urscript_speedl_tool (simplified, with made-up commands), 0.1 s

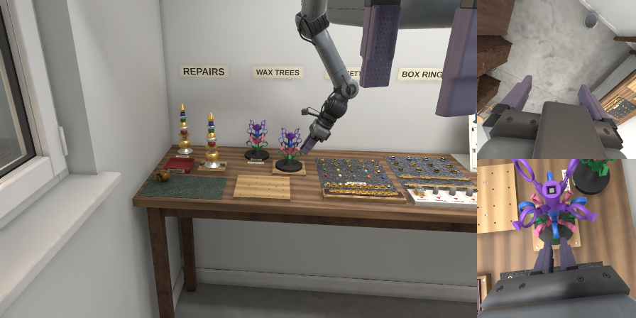R 266 551 1377, -49 87 11, 5 -9 99, 17. L 148 66 314, 0 100 0, -25 0 97, 94. Base. Camera 628, 0 39 92, 100 1 0

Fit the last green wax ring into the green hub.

right: speedl(in_tool([0.007, 0.007, -0.235, 0.10, -0.50, 0.00]), a=5)
right: rq_move(99)
left: speedl(in_tool([0.000, 0.000, 0.000, 0.00, 0.00, 0.00]), a=5)
left: rq_move(0)
set_base([0.000, 0.000, 0.00])
